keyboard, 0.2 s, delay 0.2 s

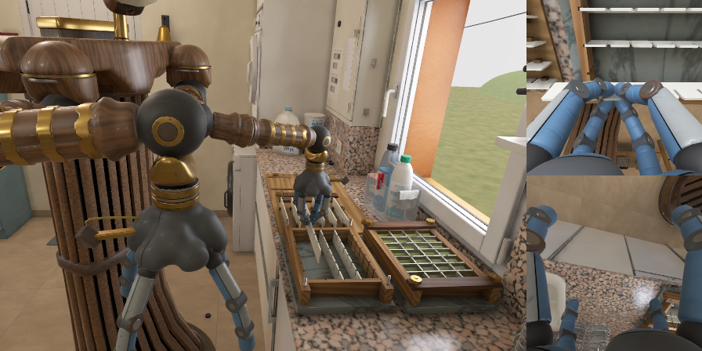R -105 375 411, 0 100 0, 45 0 89, 195, tips 0 -110 179, 109 0 179, 0 109 179, -109 0 179. L 178 548 1052, -1 100 1, 76 1 -65, 6, tips 0 13 179, 13 1 178, 0 -13 178, -13 -1 179. Base. Camera 697, 1 35 94, 100 -4 0

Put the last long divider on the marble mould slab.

L> d2 f7 s8 x6
